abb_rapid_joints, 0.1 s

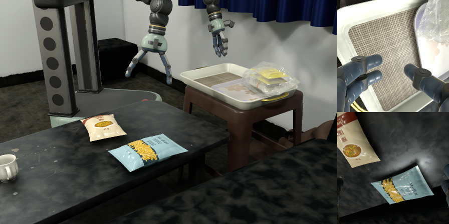R joints 42 67 160 -19 -63 -52, 412 -592 627, -14 -27 -95, 94 28 -22, 126, tips 0 -75 146, 12 74 147, -12 74 147. L joints -26 66 213 14 -43 134, 640 -164 615, 28 -33 -90, 38 -83 42, 27, tips 0 23 145, 12 -21 146, -12 -21 146. Torso joints 581. Camera 739 -1762 1020, -20 89 -40, 98 21 -2
T_ROB_R: MoveAbsJ [41.9,66.6,159.8,-19.3,-63.2,-51.5], vmax, fine, tool0;
T_ROB_R: g_MoveTo 126.1;
T_ROB_R: Set_thumb [0.0,-74.9,145.6];
T_ROB_R: Set_index [11.5,73.6,146.7];
T_ROB_R: Set_middle [-11.5,73.7,146.7];
T_ROB_L: MoveAbsJ [-26.0,66.2,213.0,14.4,-43.3,133.6], vmax, fine, tool0;
T_ROB_L: g_MoveTo 27.4;
T_ROB_L: Set_thumb [0.0,23.0,144.6];
T_ROB_L: Set_index [11.5,-21.5,146.1];
T_ROB_L: Set_middle [-11.5,-21.5,146.1];
Set_torso [580.8];

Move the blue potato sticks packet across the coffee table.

T_ROB_R: MoveAbsJ [41.7,65.9,179.9,-22.2,-61.1,-39.2], vmax, fine, tool0;
T_ROB_L: MoveAbsJ [-27.2,65.0,220.2,16.4,-38.5,137.5], vmax, fine, tool0;
T_ROB_L: g_MoveTo 30.6;
T_ROB_L: Set_thumb [0.0,24.3,145.0];
T_ROB_L: Set_index [11.5,-23.4,146.5];
T_ROB_L: Set_middle [-11.5,-23.4,146.5];
